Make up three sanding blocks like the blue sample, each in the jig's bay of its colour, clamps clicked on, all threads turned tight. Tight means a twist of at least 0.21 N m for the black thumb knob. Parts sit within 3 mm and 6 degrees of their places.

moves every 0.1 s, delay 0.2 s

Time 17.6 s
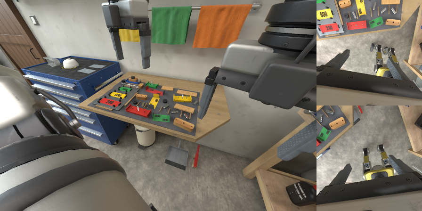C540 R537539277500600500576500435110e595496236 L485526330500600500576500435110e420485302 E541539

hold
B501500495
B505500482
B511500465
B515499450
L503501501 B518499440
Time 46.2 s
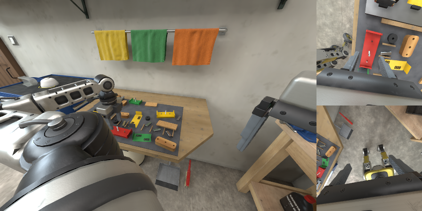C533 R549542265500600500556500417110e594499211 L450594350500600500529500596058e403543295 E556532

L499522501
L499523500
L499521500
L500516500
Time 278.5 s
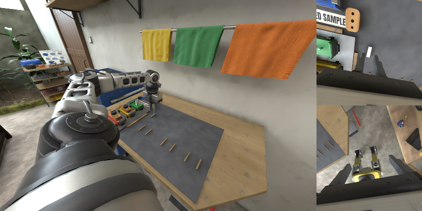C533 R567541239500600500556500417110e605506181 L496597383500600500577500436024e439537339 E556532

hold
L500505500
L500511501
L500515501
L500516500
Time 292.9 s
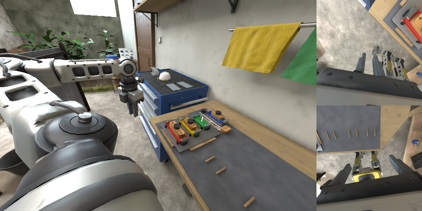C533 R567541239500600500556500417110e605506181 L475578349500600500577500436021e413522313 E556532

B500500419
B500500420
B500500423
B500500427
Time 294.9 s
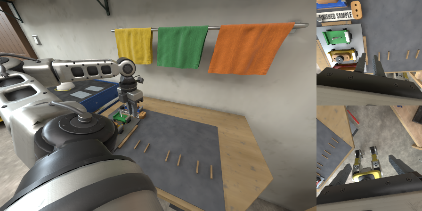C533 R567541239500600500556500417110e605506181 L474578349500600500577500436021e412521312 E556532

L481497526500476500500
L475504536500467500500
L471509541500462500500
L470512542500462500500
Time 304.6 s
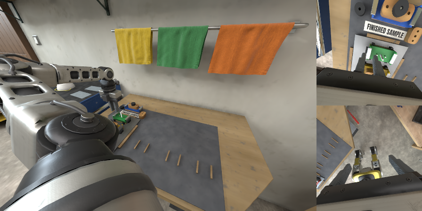C533 R567541239500600500556500417110e605506181 L441590377500600501593500462021e412521312 E556532

L547498509
L552504509499499500500e519516529
L552508509
L547512509500499500500
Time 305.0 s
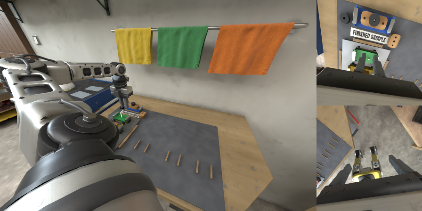C533 R567541239500600500556500417110e605506181 L458587380500600500593500463021e417522319 E556532

L540515507
L527515505501499499500
L515514503
L505510501500500500500
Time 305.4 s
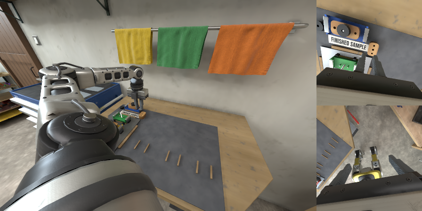C533 R567541239500600500556500417110e605507181 L478594383500600500594500465021e428531331 E556532

L501505500
L500503500
hold
hold
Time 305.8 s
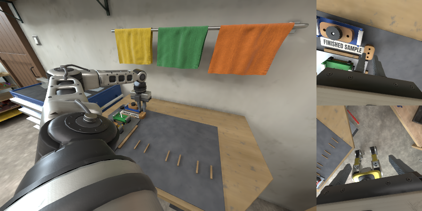C533 R567541239500600500556500417110e605507181 L479597383500600500594500465021e429531333 E556532

hold
hold
L500500500500500500525
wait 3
L499503500
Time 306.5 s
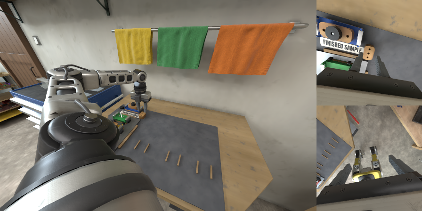C533 R567541239500600500556500417110e605507181 L479597383500600500594500465046e429531333 E556532

L499508500
L499513501
L500515501
L500514500
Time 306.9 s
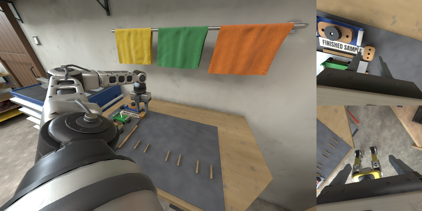C533 R567541239500600500556500417110e605507181 L479599383500600500594500465046e430532333 E556532

L499512500
L500509500
L500505500
L500503500
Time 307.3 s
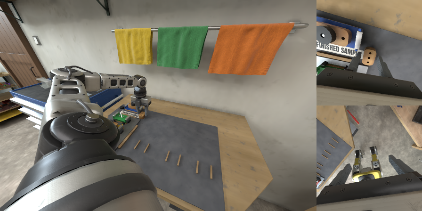C533 R567541239500600500556500417110e605507181 L479605384500600500594500465046e430532334 E556532

hold
hold
hold
L500500500500499500460
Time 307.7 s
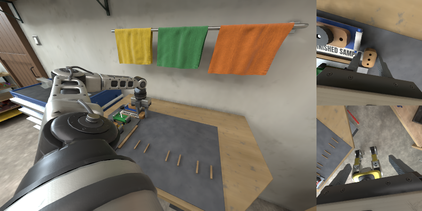C533 R567541239500600500556500417110e605507181 L479606384500600500594500465046e430532334 E556532

L500500500500499500460
L500500500500500500460
L500500500500500500490
L500495500500500500490
L500488500500500500490
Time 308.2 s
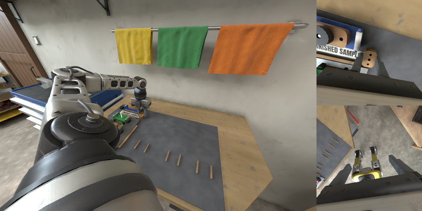C533 R567541239500600500556500417110e605507181 L479606384500600500594500465034e430532334 E556532

L500480500
L500473500
L496472498500494500500
L489476495500484500500
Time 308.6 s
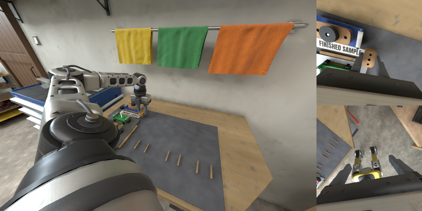C533 R567541239500600500556500417110e605507181 L479600384500600500594500465034e430532333 E556532

L482481493500473500500
L477484491500463500500
L473487489500458500500e483492482
L472489489500458500500e483491480
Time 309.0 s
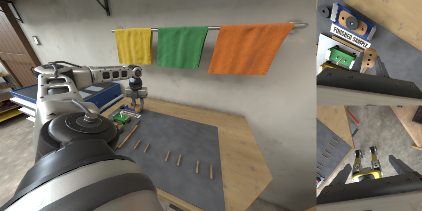C533 R567541239500600500556500417110e605507181 L472589381500600500600500503034e424527327 E556532

L472491489499458500500e485489480
L473493489499457500500e486489480
L474496489500459500500
L475498490500462500500
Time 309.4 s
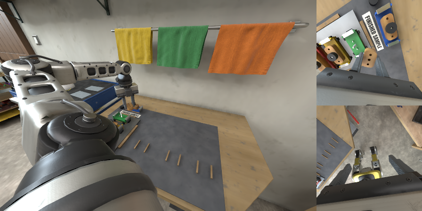C533 R567541239500600500556500417110e605506181 L461585377500600500583500556034e418523321 E556532

L480502492500469500500
L487506495500479500500
L493507497500488500500
L497505499
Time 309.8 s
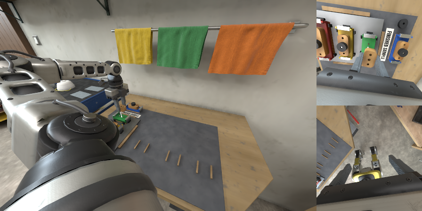C533 R567541239500600500556500417110e605506181 L451585373500600500542500591034e413519312 E556532

L499503500
hold
L500501500
hold
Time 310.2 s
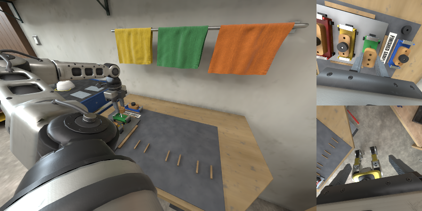C533 R567541239500600500556500417110e605506181 L450587372500600500538500592034e413519312 E556532

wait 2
L500501500
L499503500
L499505501
L500506501
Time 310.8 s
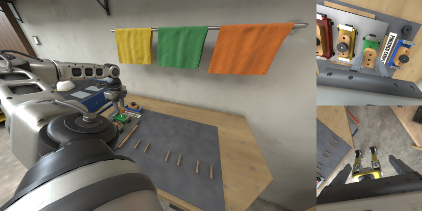C533 R567541239500600500556500417110e605506181 L450588372500600500539500592034e413519312 E556532

L500506500
L500505500
L500505500
L500506500
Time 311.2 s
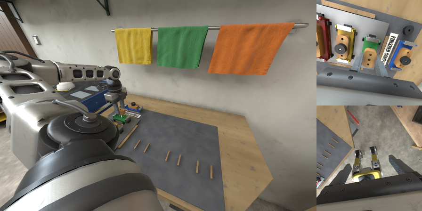C533 R567541239500600500556500417110e605506181 L450590372500600500539500592034e413519312 E556532

L500506500
L500506500
L500506500
L500505500
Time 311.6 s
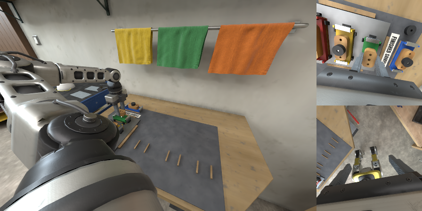C533 R567541239500600500556500417110e605506181 L450593372500600500539500592034e413519313 E556532

L500505500
L500506500
L500506500
L500505500
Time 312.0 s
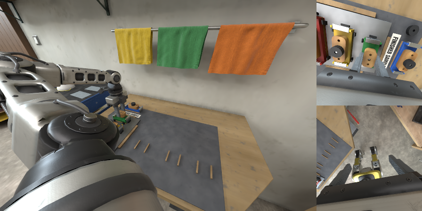C533 R567541239500600500556500417110e605506181 L450595372500600500539500592034e414520313 E556532

L500505500
L500506500
L500505500
hold
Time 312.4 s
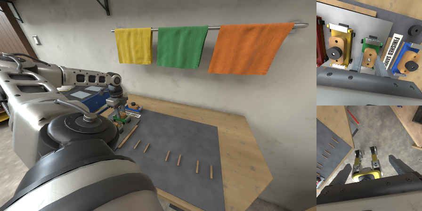C533 R567541239500600500556500417110e605506181 L450597372500600500539500592034e414520314 E556532

hold
L500501500500499500510
hold
hold
hold
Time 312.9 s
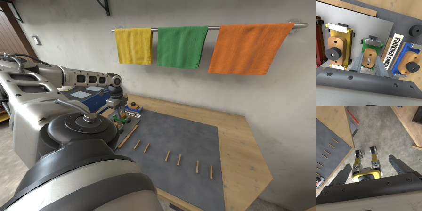C533 R567541239500600500556500417110e605506181 L450598372500600500538500592036e414520314 E556532

L500497500
L500491500
L500484500
L500478499
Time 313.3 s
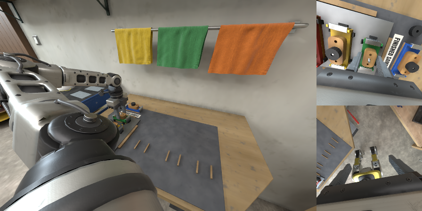C533 R567541239500600500556500417110e605506181 L450597372500600500538500593044e414520314 E556532

L498477504
L496481514500498500500
L493489526500495500500e507509514
L489498539500492500500
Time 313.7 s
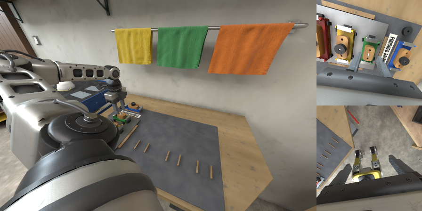C533 R567541239500600500556500417110e605506181 L449588374500600500537499593044e413519312 E556532

L486504547500490500500
L485509549500490501500
L486513546500491501500
L487517541501491500500
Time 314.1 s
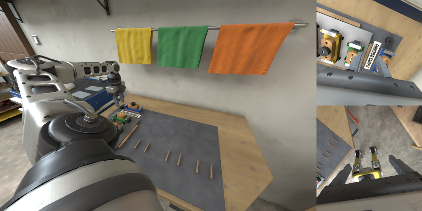C533 R567541239500600500556500417110e605506181 L444588391500600500526500597044e419523322 E556532

L489518532501493500500
L493517520501496501500
L497513510
L499508504
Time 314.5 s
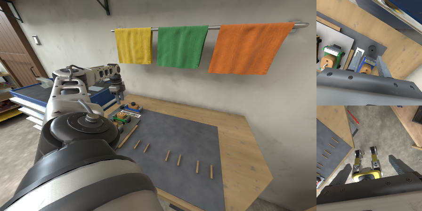C533 R567541239500600500556500417110e605506181 L439595407501600499514500599044e433534336 E556532

L500504501
L500502500
hold
hold
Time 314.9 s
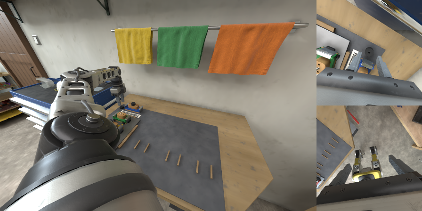C533 R567541239500600500556500417110e605506181 L439598408500600500514500599044e434535336 E556532

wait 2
L499505500
L498511500500499500500
L498515500
L499515500
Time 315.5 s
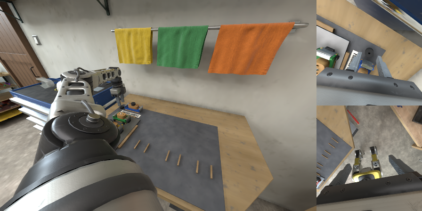C533 R567541239500600500556500417110e605506181 L439599408500600500513500599044e434535336 E556532

L500513500
L501510500
L500506500
L500504500
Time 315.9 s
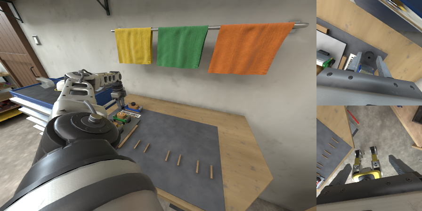C533 R567541239500600500556500417110e605506181 L439605408500600500513500599044e435536337 E556532

hold
hold
hold
L500500500500500500479
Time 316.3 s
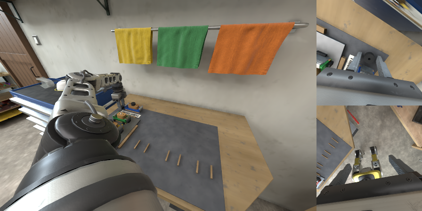C533 R567541239500600500556500417110e605506181 L439607408500600500513500599044e436537337 E556532

hold
hold
hold
L500492500
L500478500500500500494
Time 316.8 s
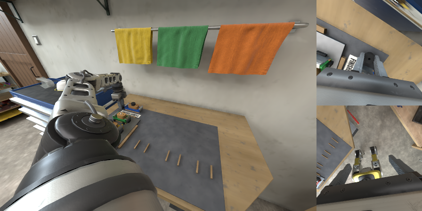C533 R567541239500600500556500417110e605506181 L439607408500600500513500599029e436537337 E556532

L501468495500498500500
L505466485500494500500
L508469474500489500500
L512474463500485500500
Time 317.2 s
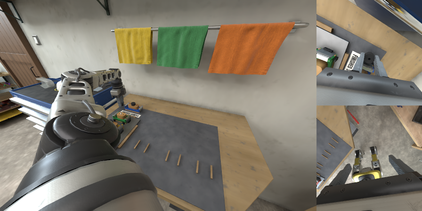C533 R567541239500600500556500417110e605506181 L439597406500600500510500599029e431532334 E556532

L514480457499482499500e472478469
L515486455499481499500e476482470
L515492456499481499500e480485472
L514497457499482499500e484487474
